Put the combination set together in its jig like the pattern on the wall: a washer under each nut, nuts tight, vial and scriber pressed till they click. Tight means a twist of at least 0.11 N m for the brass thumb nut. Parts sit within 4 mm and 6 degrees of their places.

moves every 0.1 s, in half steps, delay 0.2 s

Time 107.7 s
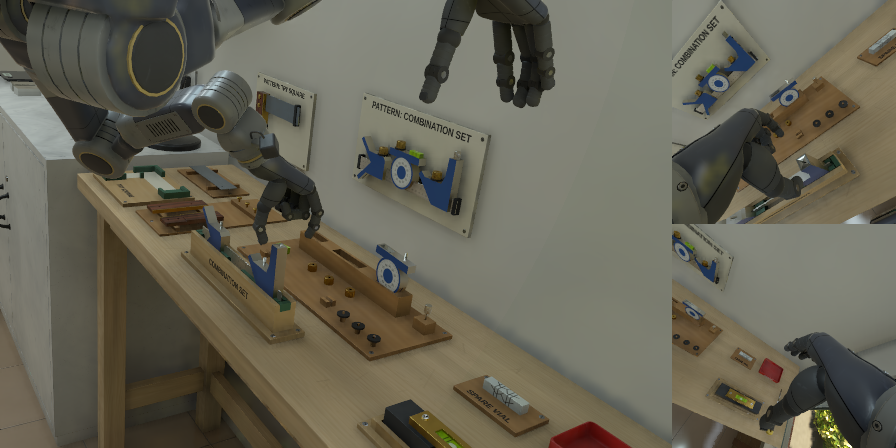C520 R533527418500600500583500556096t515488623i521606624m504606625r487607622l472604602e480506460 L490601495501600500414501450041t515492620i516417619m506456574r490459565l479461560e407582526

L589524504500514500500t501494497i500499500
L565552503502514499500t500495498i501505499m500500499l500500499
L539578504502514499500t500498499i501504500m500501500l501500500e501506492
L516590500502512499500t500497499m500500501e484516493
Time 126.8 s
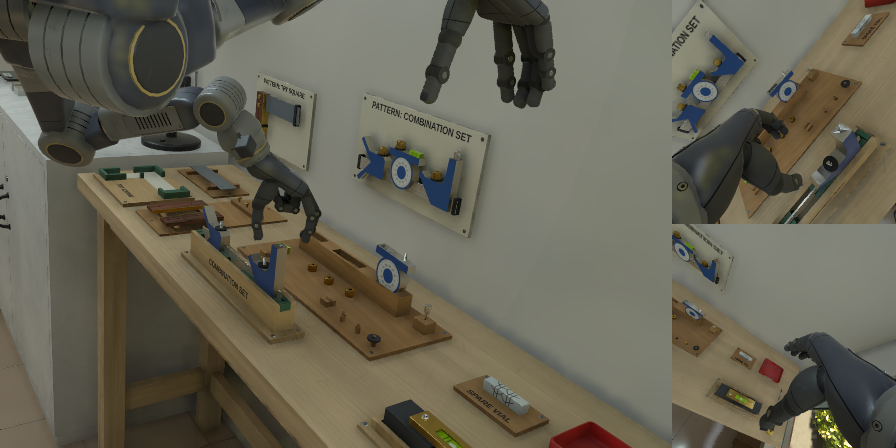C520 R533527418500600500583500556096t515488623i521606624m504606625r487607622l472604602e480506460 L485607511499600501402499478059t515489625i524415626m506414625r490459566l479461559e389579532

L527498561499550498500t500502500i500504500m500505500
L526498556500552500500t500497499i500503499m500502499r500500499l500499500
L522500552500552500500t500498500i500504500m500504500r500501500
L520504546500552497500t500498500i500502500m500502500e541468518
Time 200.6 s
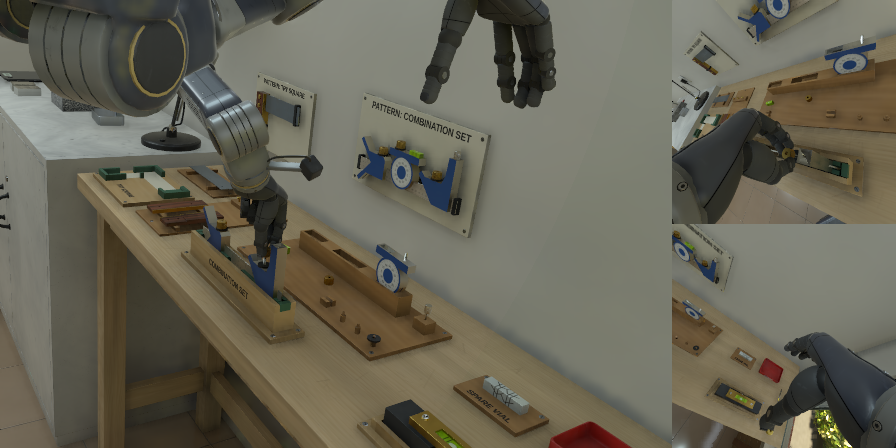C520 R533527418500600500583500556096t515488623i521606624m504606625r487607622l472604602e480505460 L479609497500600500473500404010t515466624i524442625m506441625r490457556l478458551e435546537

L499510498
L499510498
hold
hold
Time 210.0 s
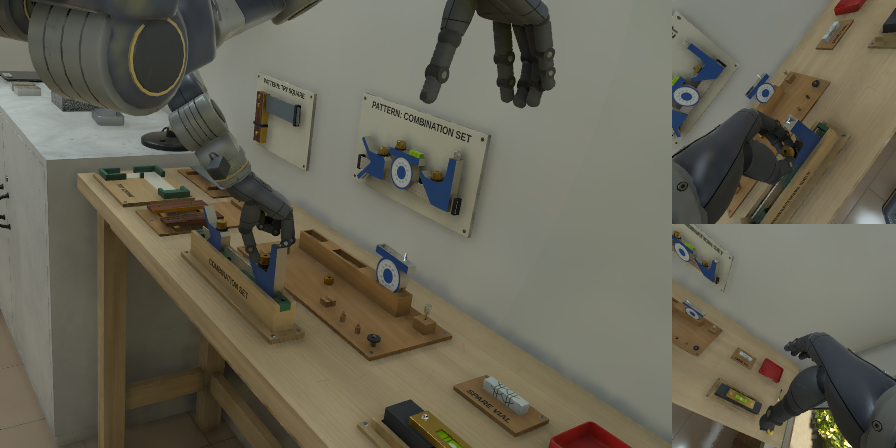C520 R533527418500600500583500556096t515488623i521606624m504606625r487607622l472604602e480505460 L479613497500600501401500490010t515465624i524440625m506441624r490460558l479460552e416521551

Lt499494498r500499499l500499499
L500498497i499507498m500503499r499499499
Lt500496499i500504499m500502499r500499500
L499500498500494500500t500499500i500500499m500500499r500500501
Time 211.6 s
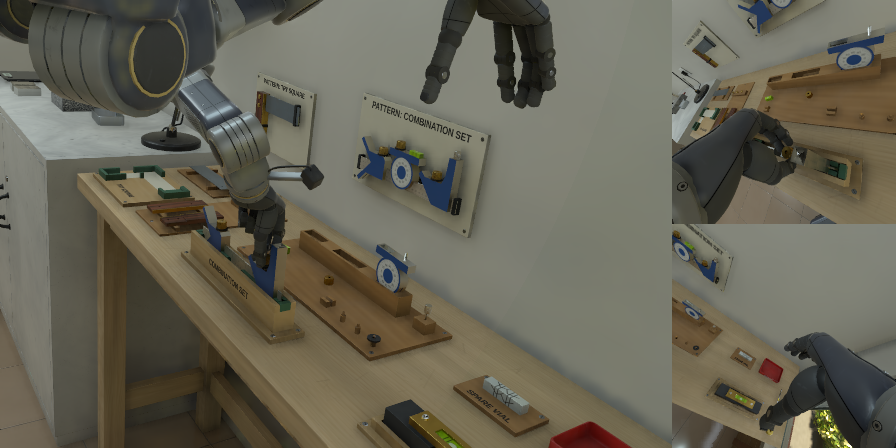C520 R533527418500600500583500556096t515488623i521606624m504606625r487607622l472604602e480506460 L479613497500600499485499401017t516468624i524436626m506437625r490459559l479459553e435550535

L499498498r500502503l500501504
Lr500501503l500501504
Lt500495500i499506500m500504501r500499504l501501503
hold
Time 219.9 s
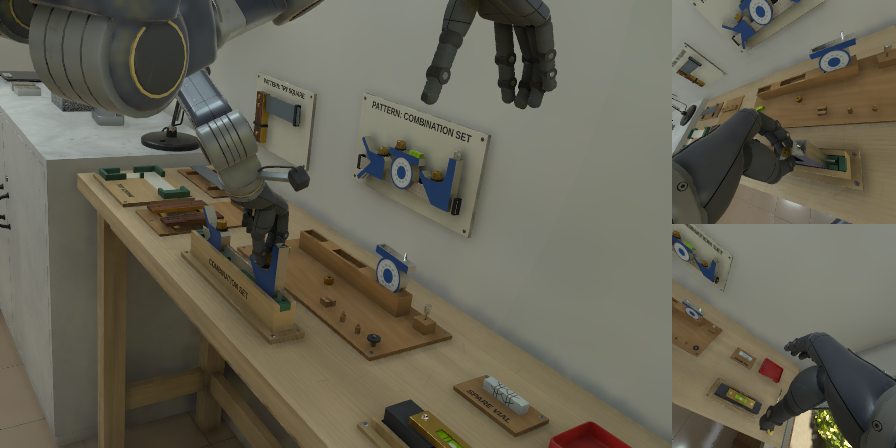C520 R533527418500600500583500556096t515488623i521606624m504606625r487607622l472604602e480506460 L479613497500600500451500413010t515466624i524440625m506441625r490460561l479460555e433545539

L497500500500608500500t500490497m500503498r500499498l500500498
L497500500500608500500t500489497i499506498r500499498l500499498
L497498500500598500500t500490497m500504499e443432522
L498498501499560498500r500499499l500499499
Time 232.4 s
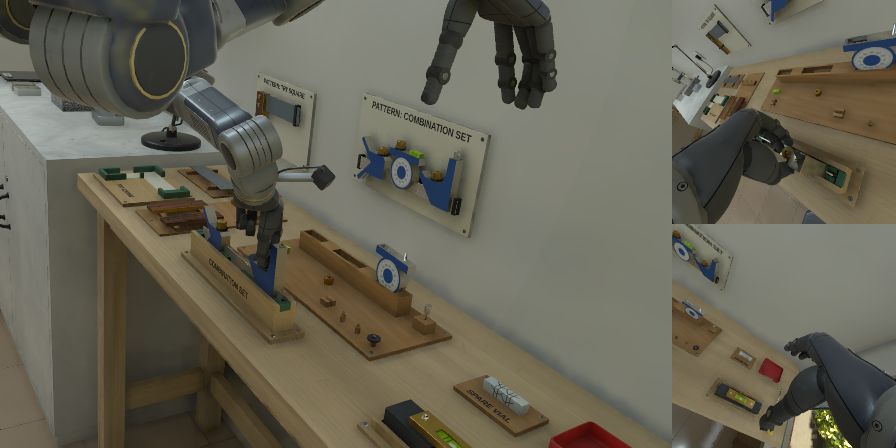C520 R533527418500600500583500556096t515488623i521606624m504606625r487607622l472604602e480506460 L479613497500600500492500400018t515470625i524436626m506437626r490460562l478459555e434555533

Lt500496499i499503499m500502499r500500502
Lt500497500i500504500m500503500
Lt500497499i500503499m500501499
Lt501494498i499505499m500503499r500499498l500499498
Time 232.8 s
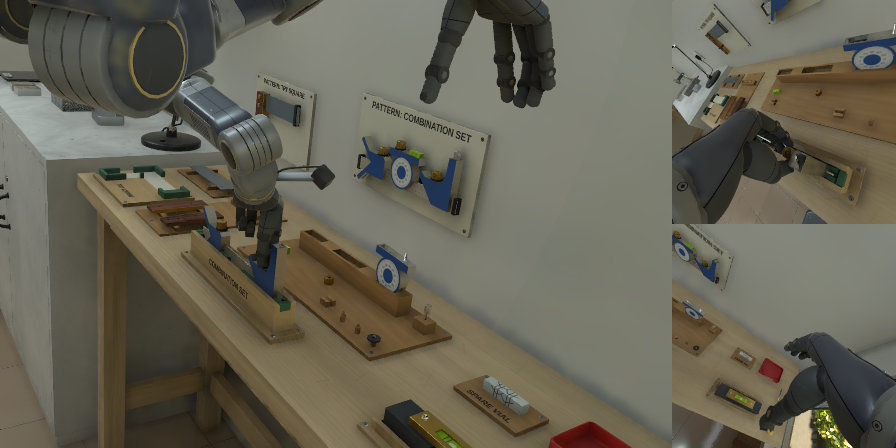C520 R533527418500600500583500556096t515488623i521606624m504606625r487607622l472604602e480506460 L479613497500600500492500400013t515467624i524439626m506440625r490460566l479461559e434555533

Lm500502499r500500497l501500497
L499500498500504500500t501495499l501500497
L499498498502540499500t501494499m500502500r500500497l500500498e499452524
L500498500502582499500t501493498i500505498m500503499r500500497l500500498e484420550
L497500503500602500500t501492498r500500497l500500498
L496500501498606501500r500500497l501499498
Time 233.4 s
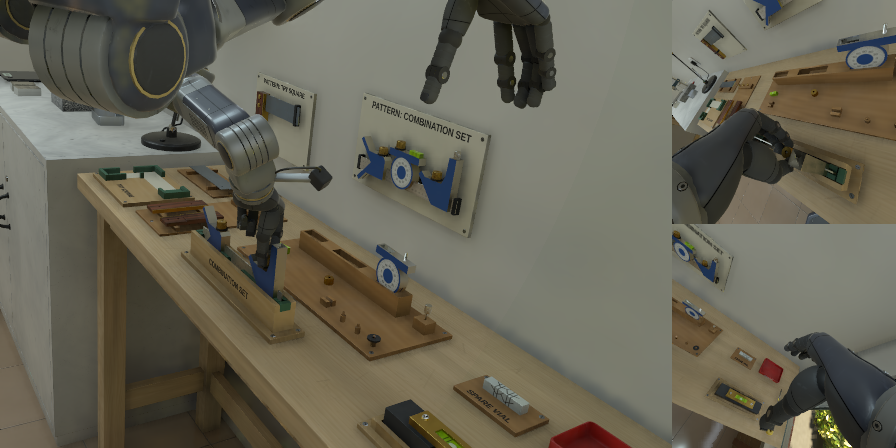C520 R533527418500600500583500556096t515488623i521606624m504606625r487607622l472604602e480505460 L479613497500600500479500402011t515466624i523440626m506441625r490460563l479461556e434551535

L497498500500606500500t500492498i499505499l501499498
L497498500499606498500t500490497r500499498l500499498e426420546
L497500500499604498500t500489497i498506498m500503499r499499498
Re500500500 L497500500500600500500i498507498l500499498e443426522
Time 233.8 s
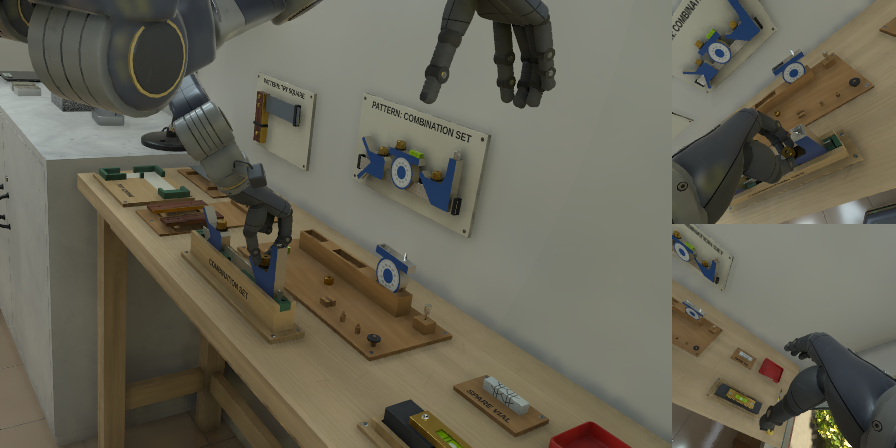C520 R533527418500600500583500556096t515488623i521606624m504606625r487607622l472604602e480506460 L479613497500600500416500445010t515466624i524440625m506441625r491460559l479460554e422536548

L497498500500568500500t501490497m499504498r500499498e462456513
L500498500499526498500l500499499
hold
Lr499498499
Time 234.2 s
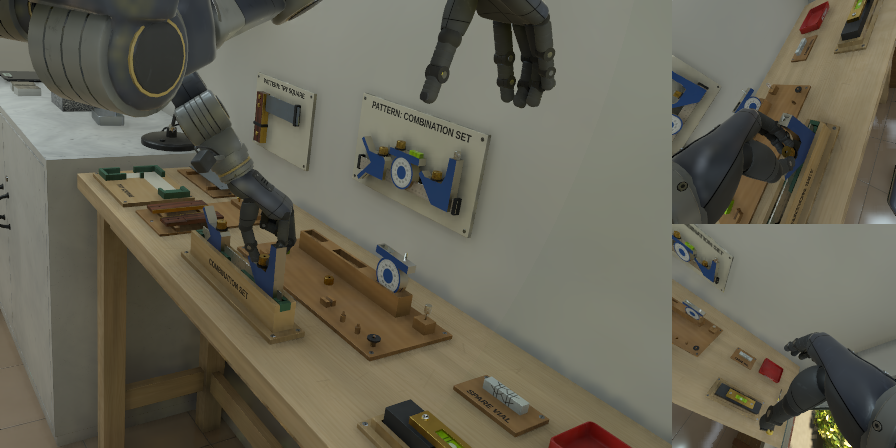C520 R533527418500600500583500556096t515488623i521606624m504606625r487607622l472604602e480505460 L478613497500600501400500510009t515465624i524440626m506441625r490459557l479459551e411521553

Lt501492498i499506498m500503499r499499500
L499498498500496500500t500497499i500503499m500501500
L499498498500490500500t500501500i500499500m500499500r501501500
L499500498500462500500t500502500i500498500m500498500
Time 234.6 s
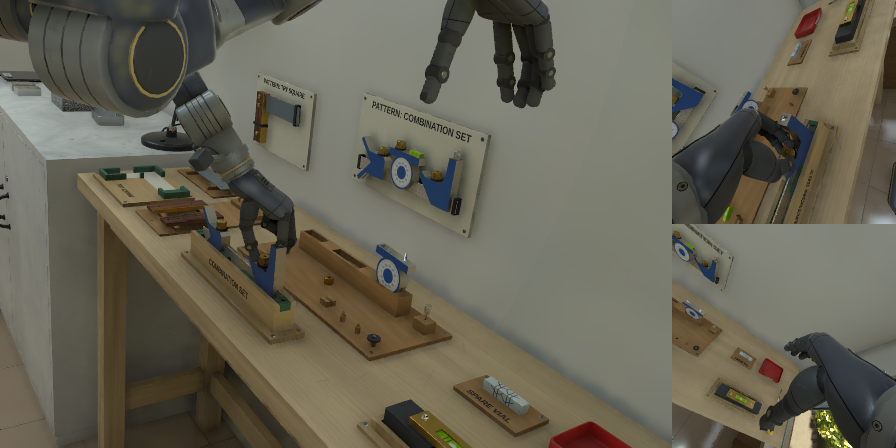C520 R533527418500600500583500556096t515488623i521606624m504606625r487607622l472604602e480505460 L479613498500600500401500511009t515465624i524440626m506441624r490458556l478458551e410521554

L500500497500426500500t500503500i499497500m500497500e517590489
L500500497500404500500e544598474
L500498497500396500500m500499500
L500498497501394502500i500499500r499500503l500501501e573588444
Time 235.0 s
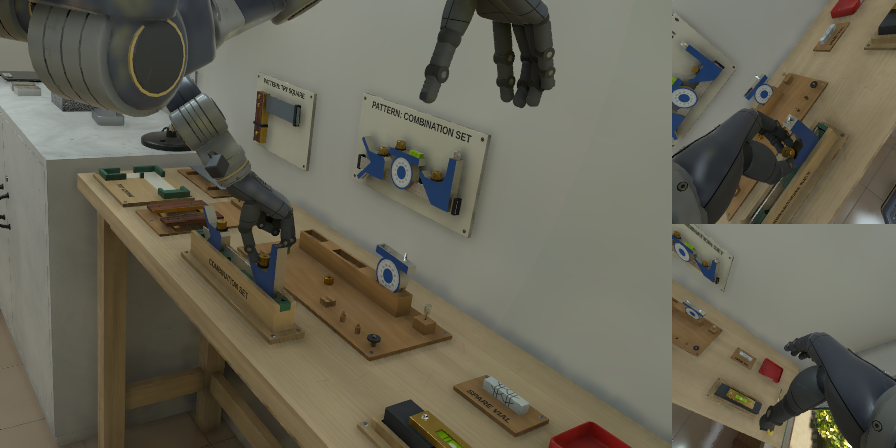C520 R532527418500600500583500556096t515488623i521606624m504606625r487607622l472604602e480505460 L479613497500600499404500473015t515468624i524437626m506439625r491458556l478458551e410532553

L500500497501394502500m500499500r499501504l500500503
L499500496503396500500l500501504e566570430
L497502497501398502500l500501502e569534435
L497500497501426502500r500500502l500501502e555500460
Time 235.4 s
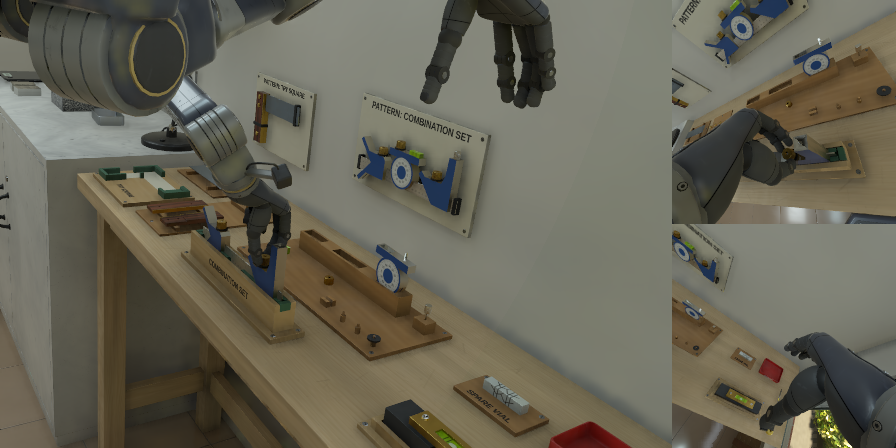C520 R533527418500600500583500556096t515488623i521606624m504606625r487607622l472604602e480505460 L479613497500600499451499413017t515469624i523436626m506438625r490459559l478459553e424552542

Lm501500500
L499498498500494500500i500501499r500500502
Lr500500502l501500502
Lt500499500i500503499m500501500r500500504l501501504
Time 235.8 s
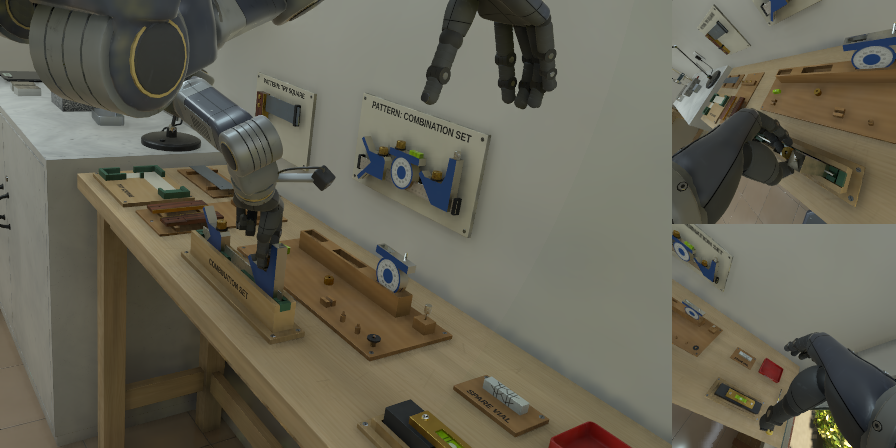C520 R533527418500600500583500556096t515488623i521606624m504606625r487607622l472604602e480505460 L479613497500600500492500400017t515469624i523436626m506437625r490459561l478460556e434555533

Lt500496500i500504500m500504500
hold
Lt500499500i500499500m500499500
Lt501495498i500501499m500500499r500500499l500500499
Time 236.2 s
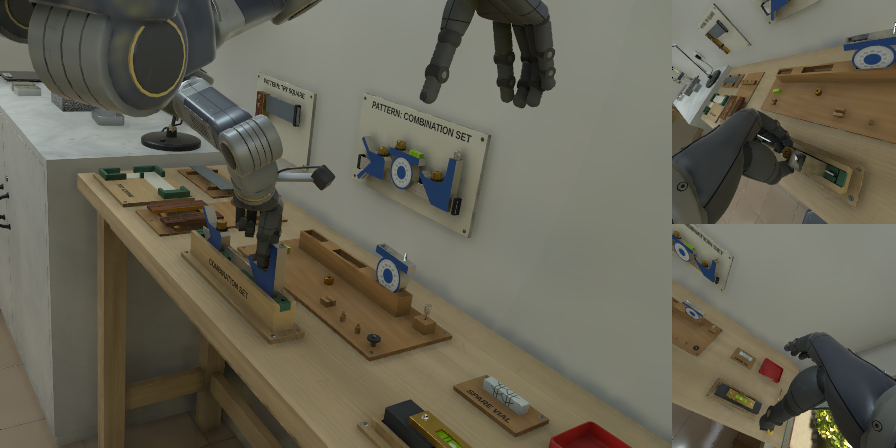C520 R533527418500600500583500556096t515488623i521606624m504606625r487607622l472604602e480505460 L479613497500600500492500400013t515468624i523439625m507440625r490459565l479461559e434556533

Lt501494498r500500497l501500497
L500500500502502499500
L500498500502532499500i499503500m500502500r500500497l501500497e501460520
L500498500500574500500t500495499r500500497e486430546
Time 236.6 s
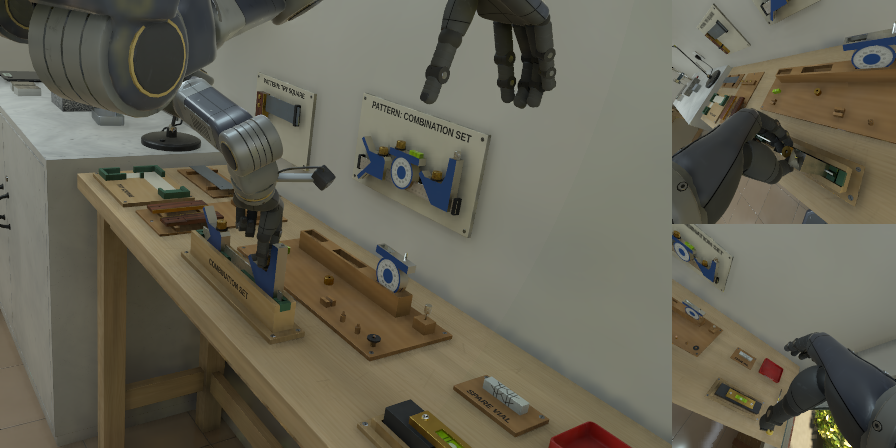C520 R533527418500600500583500556096t515488623i521606624m504606625r487607622l472604602e480505460 L479613497500600500492500400012t515466624i524439625m507439624r490459564l479461558e434556533

L496500501500600500500t500495499i499504499l500500498
L494498499500606500500t500494498i500505498m500503499r500500497l500500498
L497498500500606500500t500493498m500503499l500499498e429428559
L497498500500606500500t500491498m500504499r500499497l500499498e427418550
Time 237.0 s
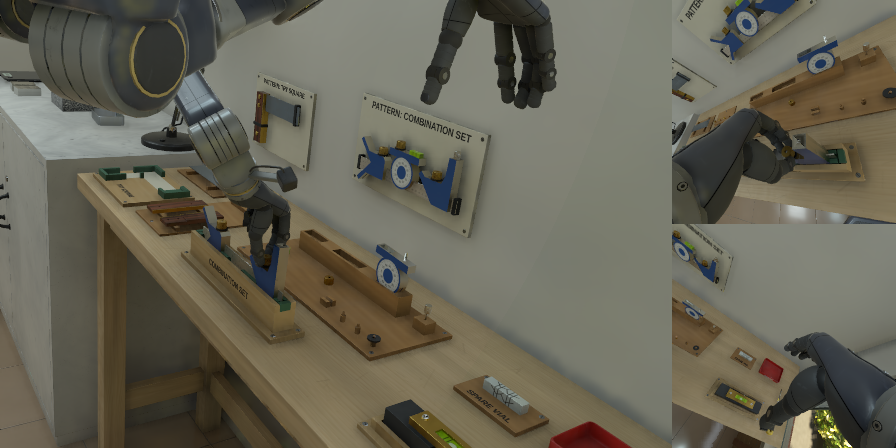C520 R533527418500600500583500556096t515488623i521606624m504606625r487607622l472604602e480505460 L479613497500600500439500420011t515466624i523439625m507440625r490460561l479461555e430545541

L497498500499606498500t500490497i499505498l500499498e431412536
Re498500501 L497498500497602500500m499504498r500499498e438422525
L500498500499574498500l500499499e457454514
L502496499499534498500i499506499r500499499l500499499
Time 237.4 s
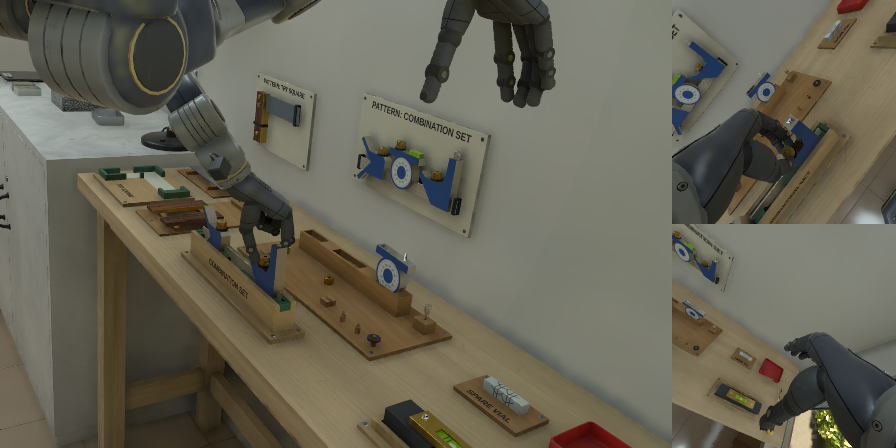C520 R533527418500600500583500556096t515488623i521606624m504606625r487607622l472604602e480505460 L478613497500600501401500488010t515465624i524439625m507441625r490459558l478460552e415527552

L502496499
hold
Lr499499499
hold
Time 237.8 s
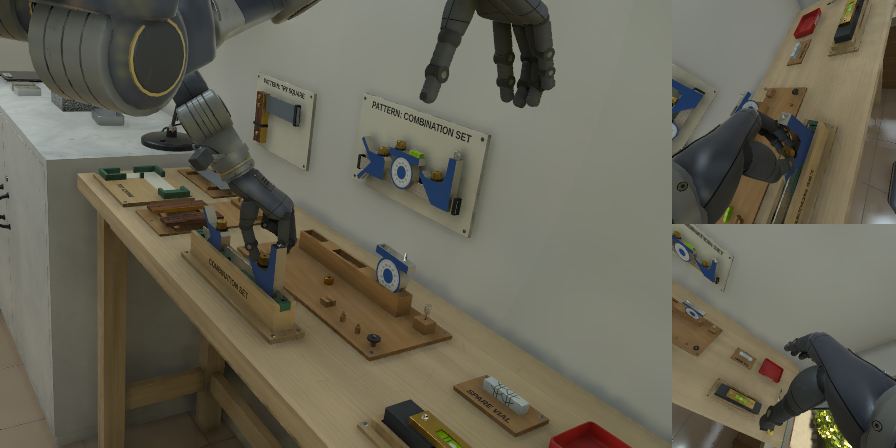C520 R533527418500600500583500556096t515488623i521606624m504606625r487607622l472604602e480505460 L479613498500600500401500512009t515465624i524439625m506441624r490458556l478458551e410521553

hold
L499500496
hold
L499498496
hold
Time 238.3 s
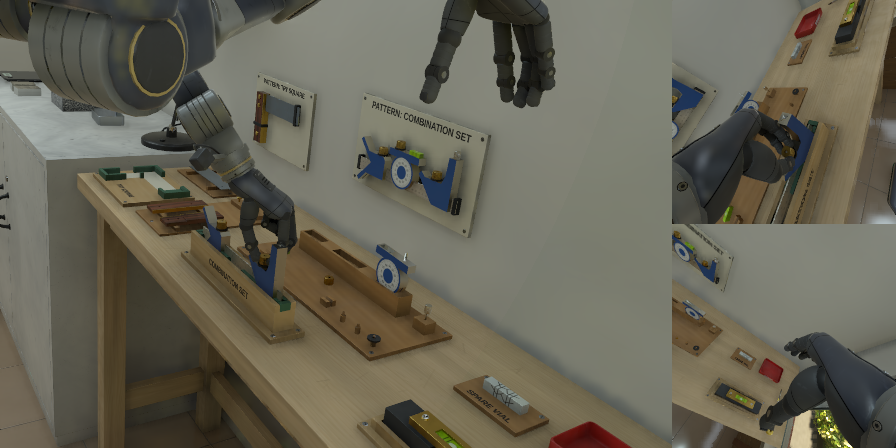C520 R533527418500600500583500556096t515488623i521606624m504606625r487607622l472604602e480505460 L479613498500600500401500512009t515465624i524440625m506441624r490457556l478458551e410521553

hold
L499498498500496500500t500494498i499504498m500502499
L499498498500486500500t500498500i500501500m500501500
L499500498500454500500t500501500i500499500m500499500
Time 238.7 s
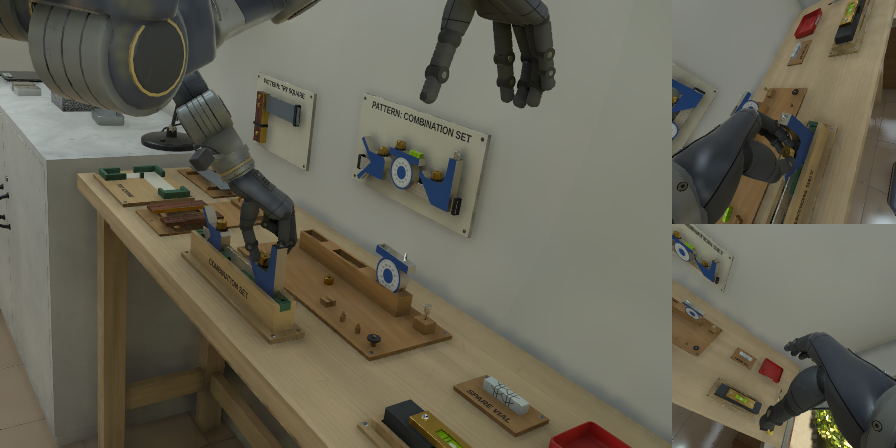C520 R533527418500600500583500556096t515488623i521606624m504606625r487607622l472604602e480505460 L479613497500600500401500512009t515465624i524440625m506441624r490457556l478458551e410521553

L500500497500420500500t500502500i500498500m500498500e518598488
L499498496500402500500i500498500m500498500
L500498497503396500500i500498500e568596454
L500500497503394500500t501500500e577584442
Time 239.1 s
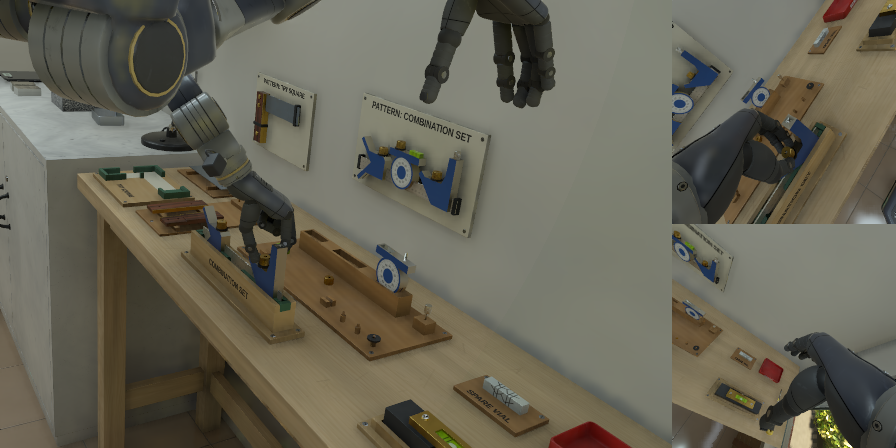C520 R532527418500600500583500556096t515488623i521606624m504606625r487607622l472604602e480505460 L479613497500600499402500479013t514467624i524439625m506440625r490457556l478458551e411533553

L500500497501394502500
L499500498501394502500e562568431
L496500498501398502500e567526440
L497500497503434500500e549498465
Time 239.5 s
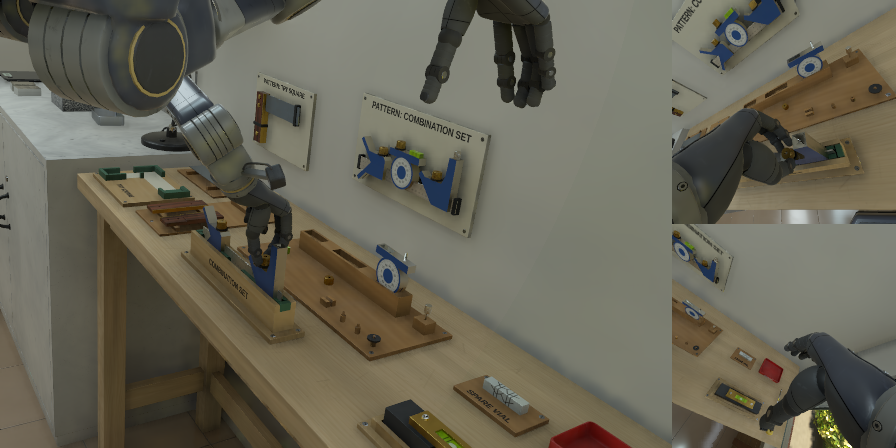C520 R533527418500600500583500556096t515488623i521606624m504606625r487607622l472604602e480505460 L479613497500600499445499416015t514468624i524437625m506439625r490457556l478458551e425553541

L499498498503476500500r500500501
L497498500500496500500t500501500r500501502l500501501
Ll500501502
Lm500499500r500500502l500501503
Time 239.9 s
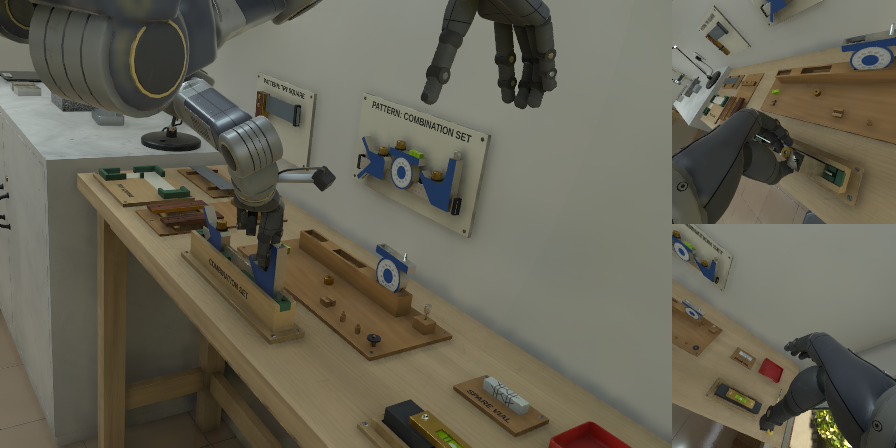C520 R533527418500600500583500556096t515488623i521606624m504606625r487607622l472604602e480505460 L479613497500600500492500400015t515468624i524437625m506438625r490457556l478458551e434556533

Lr500501506
Lt501496500i500505500m501503501r500502508l501501507
Ll501501506
Lt501499500i500501500m501500500
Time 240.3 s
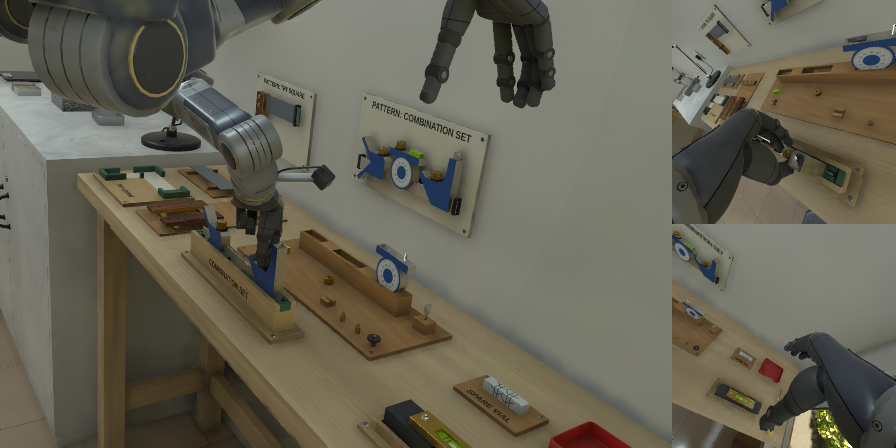C520 R533527418500600500583500556096t515488623i521606624m504606625r487607622l472604602e480505460 L479613497500600500492500400017t514469624i524437625m506438625r490458560l478460554e434556533

Lt501495498i499501499m500501498r500499500l501500500
Lt501491497i499503498m499503498r500500497l501500497
Lt501490497i499505498m499504498
L500498500500520500500t500495499i499503499m500502499r500500497e503470513
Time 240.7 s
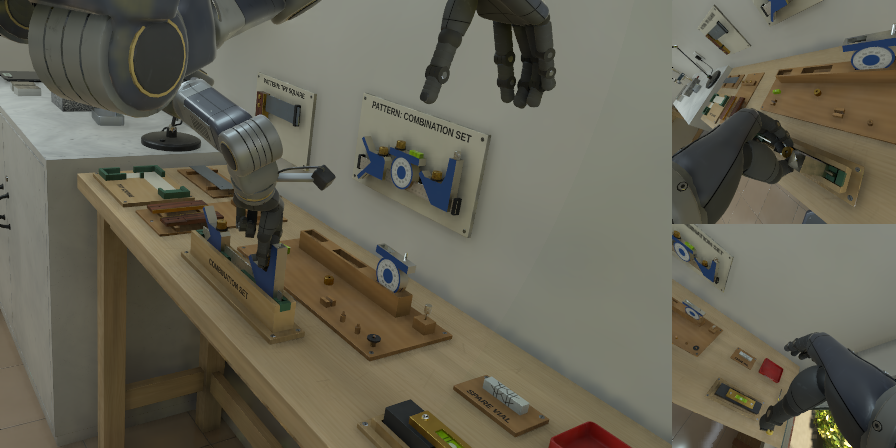C520 R533527418500600500583500556096t515488623i521606624m504606625r487607622l472604602e480505460 L479613497500600500492500400012t515466624i524439625m507439625r490460566l479461559e434556533

L500498500500562500500r500500497l500500498e492434540
L497498503500594500500l501500498
L494500502500604500500r500500497l501499498
L496500501500606500500t500494498i500504499r500499497l500499498
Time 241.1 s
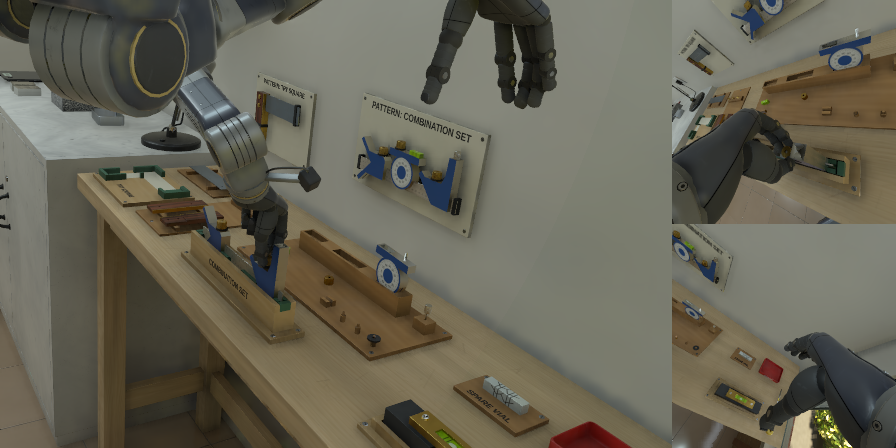C520 R533527418500600500583500556096t515488623i521606624m504606625r487607622l472604602e480505460 L480613497500600500462500408011t515465624i523439625m506440624r490460562l479461556e434549537

L497498500500608500500t500492498m500503500l500500498e427420553
L497498500500606500500t500491497i499505498m500503499r500499497l500500498e435406541
L497500500499604498500i499505499l500499498e438416528
Re502502499 L497500500499586498500m500504498r500499498e448446519
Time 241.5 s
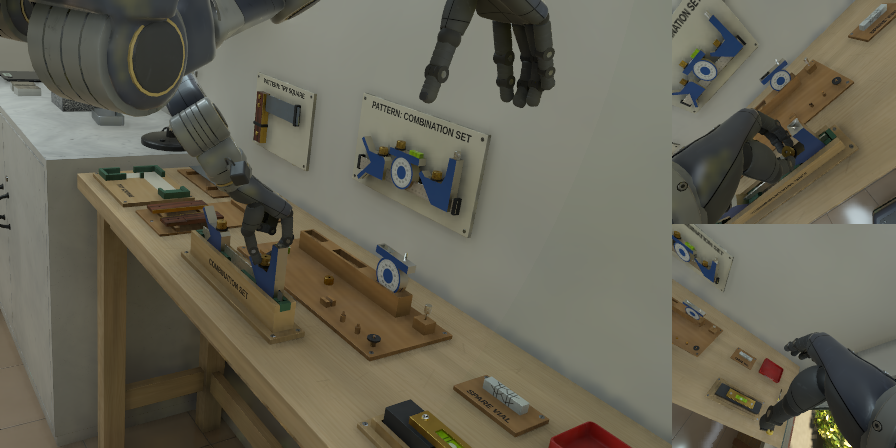C520 R533527418500600500583500556096t515488623i521606624m504606625r487607622l472604602e480505460 L479613497499600501407499463010t515465624i524439625m506440625r490459559l479460553e420534549

L500498500499546498500i499506499r500499499
Lr500498499l500499499e490498503
Lt499495499i499504499m500502500
L499498498500500500500t499494499
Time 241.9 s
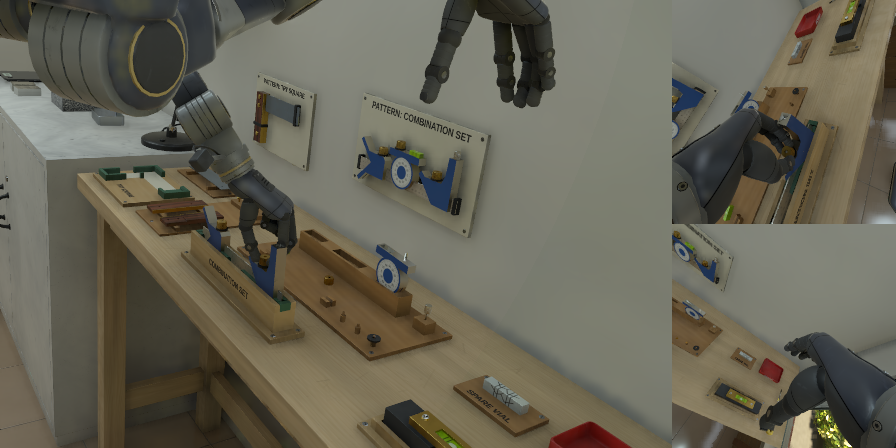C520 R533527418500600500583500556096t515488623i521606624m504606625r487607622l472604602e480505460 L479613497500600501401500512010t515465624i524440625m507440624r490458556l478459551e410521553

Lt499493498
L499500498t499494498
L499500498500498500500t500496499i500502499m500501499
L499500498500494500500t500499500i500501500m500501500
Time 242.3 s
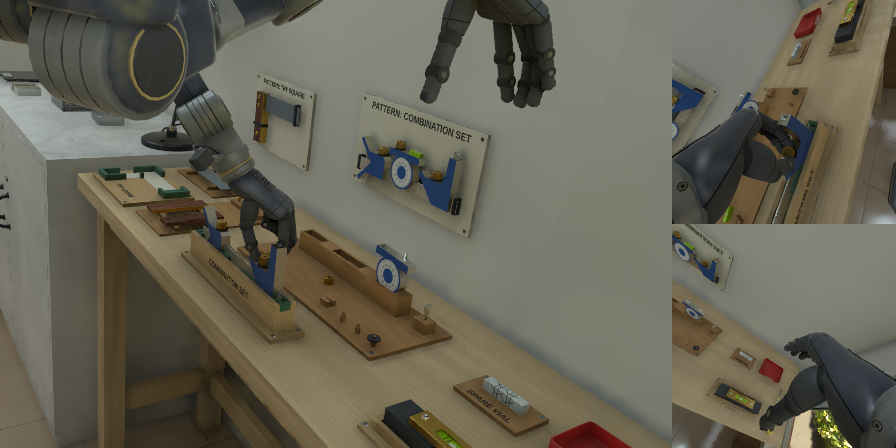C520 R533527418500600500583500556096t515488623i521606624m504606625r487607622l472604602e480506460 L479613497500600500401500512010t515465624i524440625m507440625r490457556l478458551e410522554

L500500497500478500500t500501500i500499500m500499500
L500500497500444500500t500503500i500497500m500497500e508572494
L497500497500412500500e529598481
L500500497500398500500e554600465
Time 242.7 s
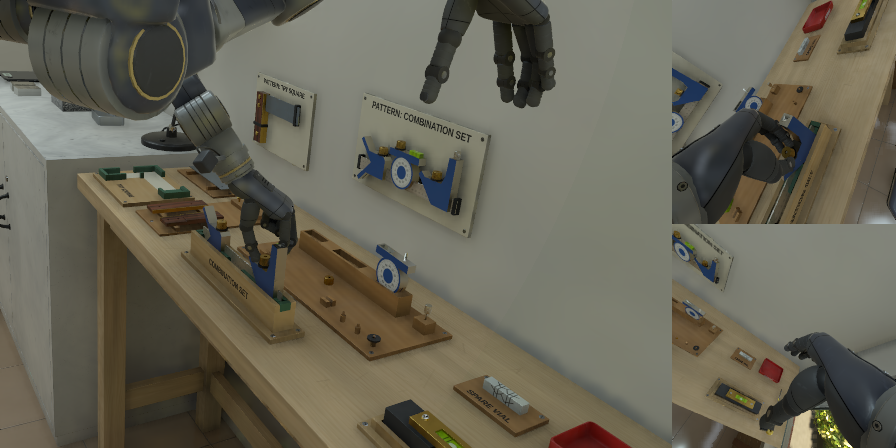C520 R533527418500600500583500556096t515488623i521606624m504606625r487607622l472604602e480506460 L479613497500600500400500499013t514466624i524439626m507439625r490457556l478458551e409525554

L500500497502396499500t500501500r500501502l500501501
L500498497503396500500e573586437
L499498496501394502500t501501500l500501501e570574431
L499500496501394502500r500500502l501502503e566554432
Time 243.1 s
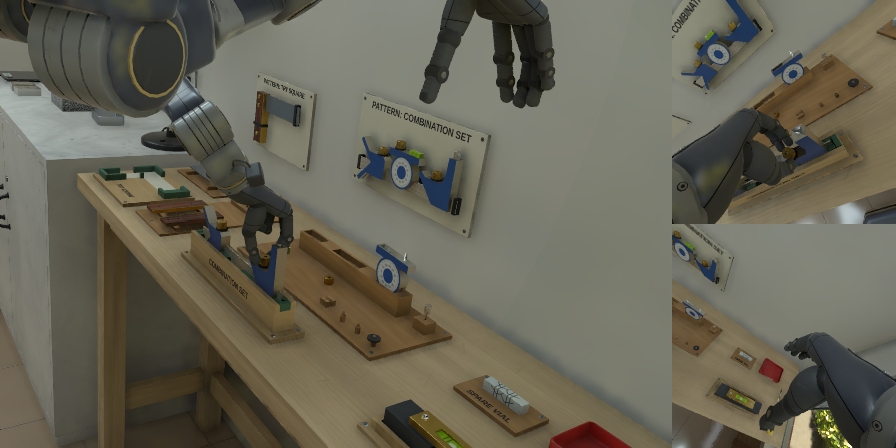C520 R533527418500600500583500556096t515488623i521606624m504606625r487607622l472604602e480506460 L479613497500600499428500431017t514469624i524436625m507437625r490458557l478459551e418546547

L497502497501408502500e561520445
L497500497503448500500r500500502l501501505
L499498498502484499500r500500502e514494491
Ll500500503
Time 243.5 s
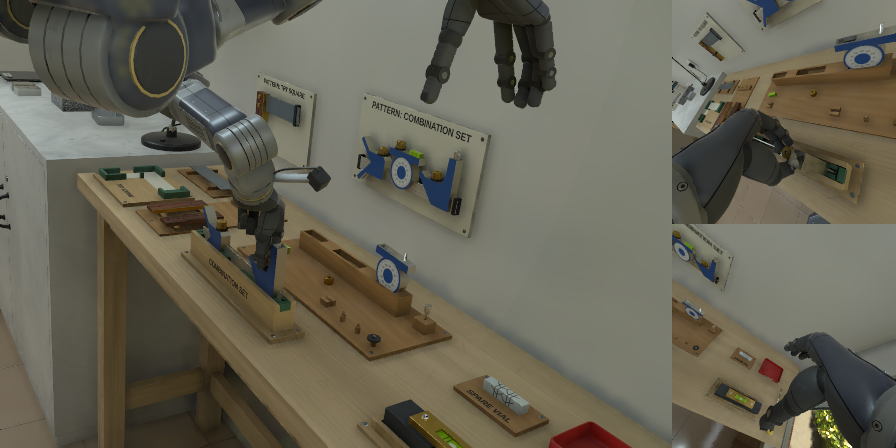C520 R533527418500600500583500556096t515488623i521606624m504606625r487607622l472604602e480505460 L479613497500600500489500401018t515469624i524436625m507437625r490458559l479461554e432557534

Lr500500502l500500502
Ll500500502
Lt500499500i500502500m500501500r500502505
Lt500496500i500505500m500505500
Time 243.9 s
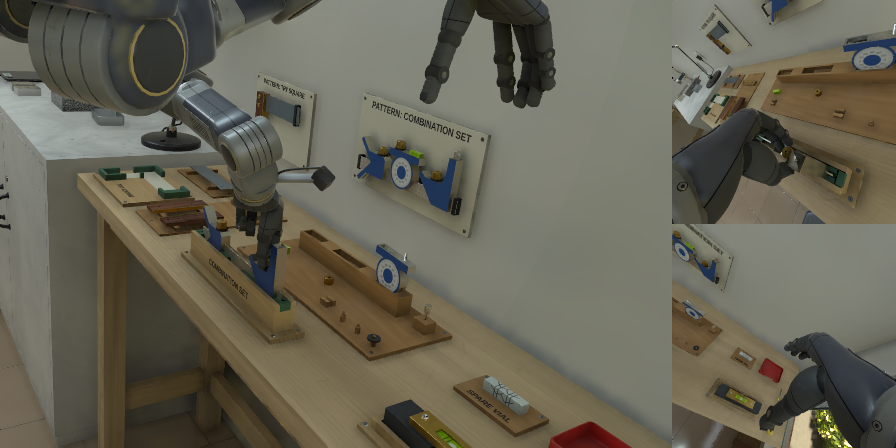C520 R533527418500600500583500556096t515488623i521606624m504606625r487607622l472604602e480505460 L479613497500600500492500400018t515469624i524436625m507437625r490458562l478461558e434556533

Li500505500
Lt500499500i500501500m499500500
Lt500496499i499502499m500501499r500500499
Lt501491497i499504498m500503498r500500497l501500497
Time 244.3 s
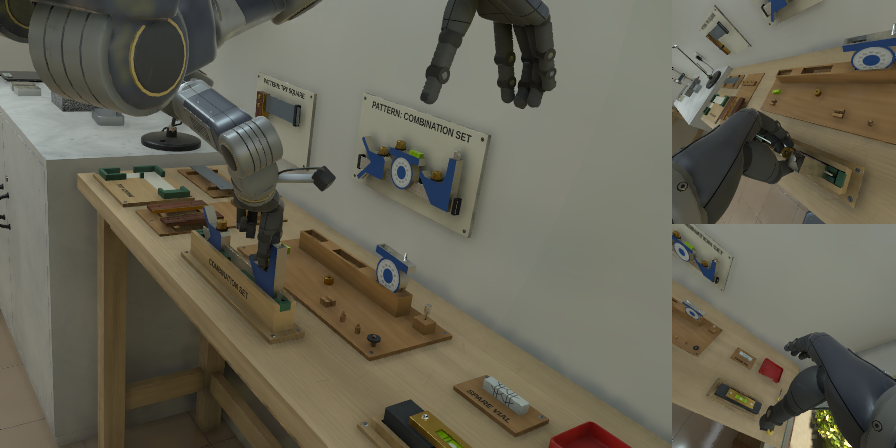C520 R533527418500600500583500556096t515488623i521606624m504606625r487607622l472604602e480505460 L479613497500600500492500400013t515467624i524440626m506440625r490460566l478461559e434556533

L499498498500502500500t500494498i499503499m500502499
L499498498500532500500r500500497e501460523
L498498501500574500500i499503499m500502499r500500497l500500498e485428548
L496498501500598500500l500500498
L496498501500606500500t500494499i500504499r500500497l500499498
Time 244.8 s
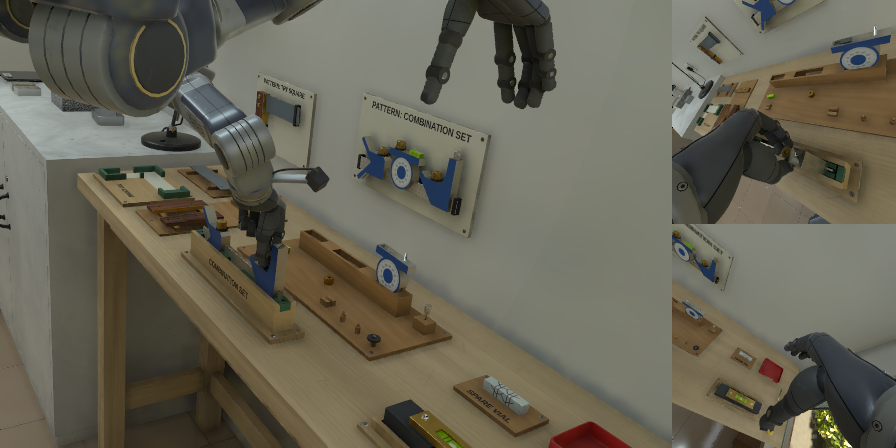C520 R533527418500600500583500556096t515488623i521606624m504606625r487607622l472604602e480505460 L479613497500600500475500403011t515466624i523440625m506440624r491460563l479461556e434553535

L497498500500608500500t500492498i500505499m500503499r500500497l501499498
L497498500500608500500t500491497l500499498e422420554
L497498500500608500500t500491497i499505498m500504499r499499498l500499498e435404538
L497498500498606501500e445406525
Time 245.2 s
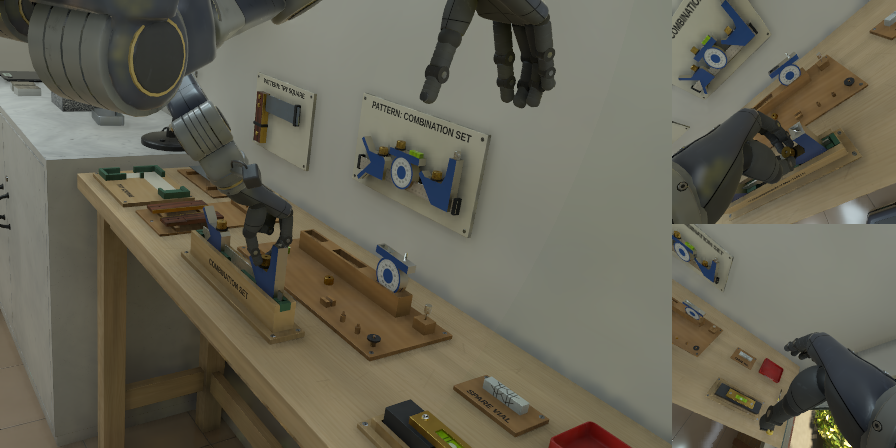C520 R533527418500600500583500556096t515488623i521606624m504606625r487607622l472604602e480505460 L479613497500600500413500450010t516465624i524440625m506441624r491460559l479460553e422538547

L498498501499574498500i499506498m499505498r500499499l500499499
L500496500497532497500r500499499l500499499
Lm500504499
Lt500494499i499504499m500502500r500499499
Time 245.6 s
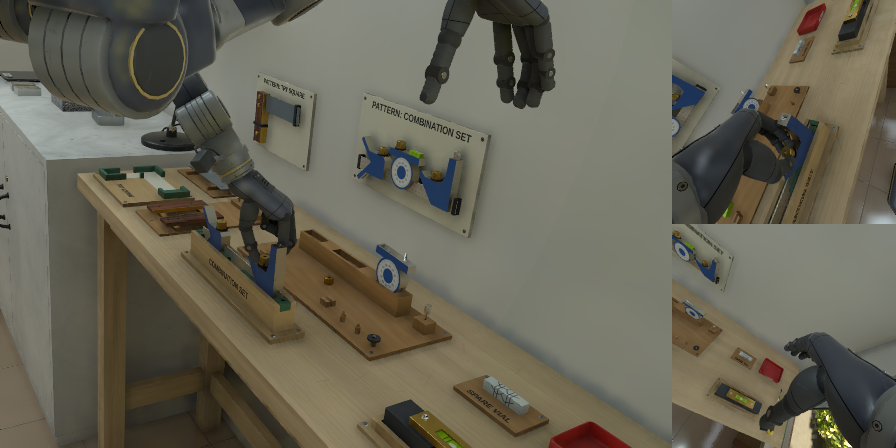C520 R533527418500600500583500556096t515488623i521606624m504606625r487607622l472604602e480506460 L479613497500600500401500511009t516465624i524440625m506441624r490459557l478459552e411521553

Lt500495499
L500498497500496500500t500497499i500502499m500501499
L499498498500492500500t500500499i501500500m500500499
L497500497500464500500t500501500i500498500m500498500r500501500
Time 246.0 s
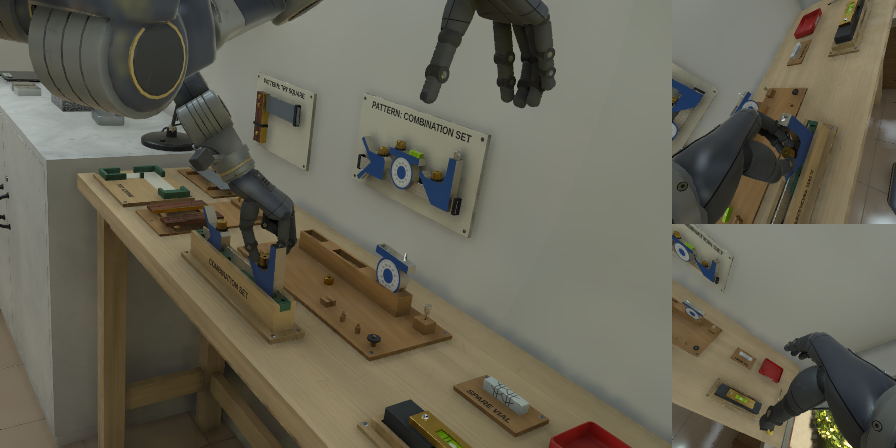C520 R533527418500600500583500556096t515488623i521606624m504606625r487607622l472604602e480506460 L479613498500600500401500512010t516466624i524440625m506441625r490458556l478458551e411520553

L499500496500428500500t500501500m500498500
L499498496500406500500t500501500e539602475
L500498497501396502500i500499500
L500500497503394500500e575588446
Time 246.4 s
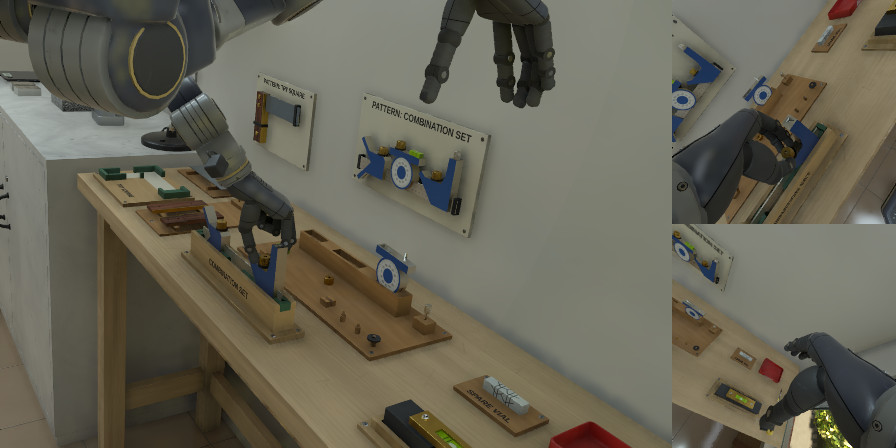C520 R533527418500600500583500556096t515488623i521606624m504606625r487607622l472604602e480506460 L479613497500600499403500475014t515467624i524438625m506439625r490459557l478458551e411531553

L500502497503394500500
L500500497501394502500e563574432
L496500498501396502500e564540436
L496500498503422500500e555504457
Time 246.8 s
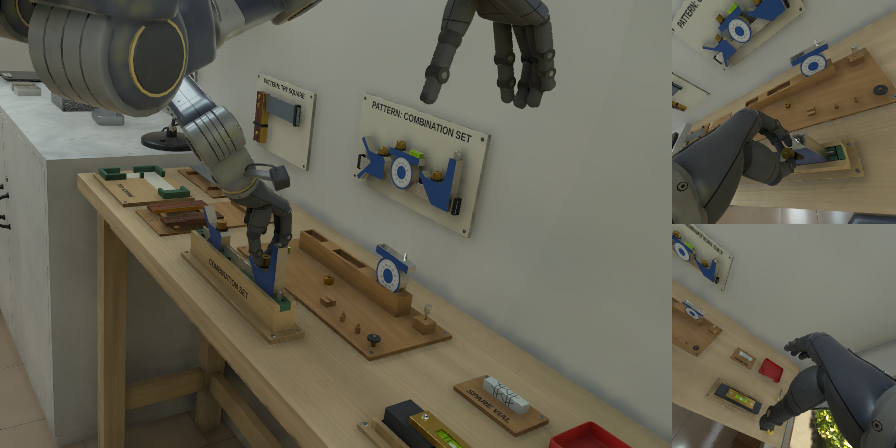C520 R533527418500600500583500556096t515488623i521606624m504606625r487607622l472604602e480505460 L479613497500600499449499414015t515468624i524438625m506439625r490459557l478458551e425550542

L497498497503464500500
L499498498500492500500r500500501l500500501
hold
hold
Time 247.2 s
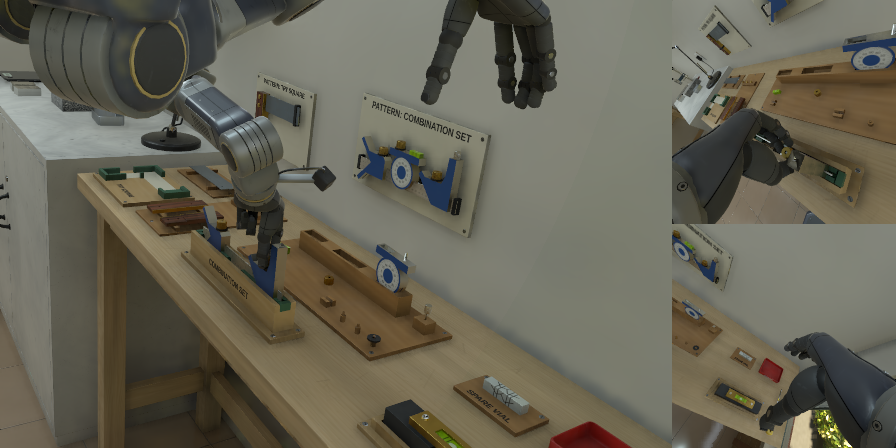C520 R533527418500600500583500556096t515488623i521606624m504606625r487607622l472604602e480506460 L479613497500600500492500400015t515468624i524438625m506439625r490459557l478458551e435555533

hold
Lt500497501i499504500m500503501r500501509l501503508
Lt500498500i499502500m500501500r500500508l501503507
Lt500493498i499504499m500503499r499499504l501501504
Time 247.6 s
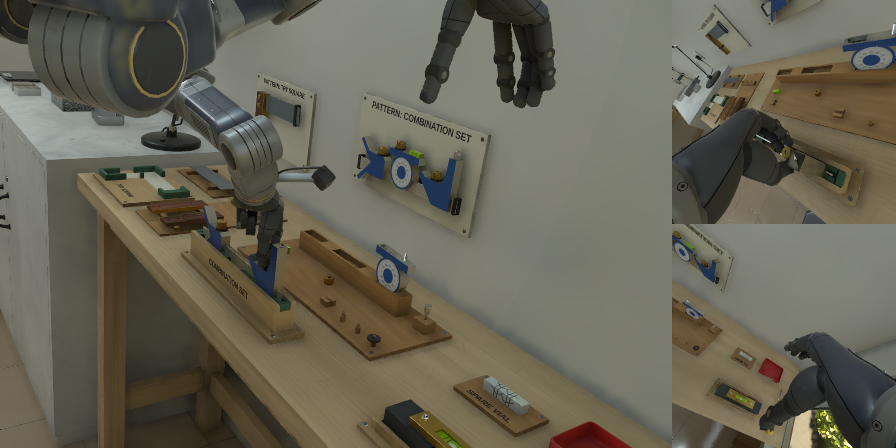C520 R533527418500600500583500556096t515488623i521606624m504606625r487607622l472604602e480505460 L479613497500600500492500400014t515468624i524438625m506439625r491459558l478458552e435555533

Lr500500497l500500497
L499500498500510500500t500493498i499504499m500504499r500500497l501500497e504482507
L499498498500548500500r500500497l500500498e497444531
L497498500500586500500m500503499r500500497l500499498e475426552
